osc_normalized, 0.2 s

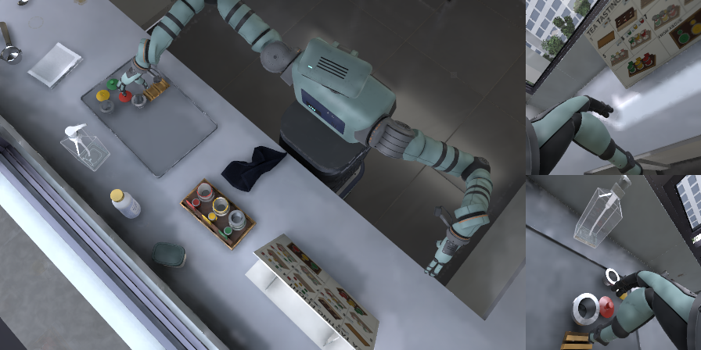R 480 -577 90, 0 0 -100, 87 -50 0, 67, tips 13 0 105, 18 79 105, 3 79 105. L 253 562 145, 0 0 -100, -94 -34 0, 81, tips 13 10 103, 18 -89 104, 3 -89 105. Base. Camera 781 306 1479, -26 -22 -94, -68 73 2

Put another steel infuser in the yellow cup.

[0.022, 0.030, -0.044, 0.000, 0.000, 0.000, -0.66, 0.000, 0.000, 0.000, 0.000, 0.000, 0.000, 0.000, 0.000, 0.000, 0.000, 0.000, 0.000, 0.000, 0.000, 0.000, -1.00, 0.000, 0.000, 0.000, 0.000, 0.000, 0.000, 0.000, 0.000, 0.000, 0.000, 0.000, 0.000]
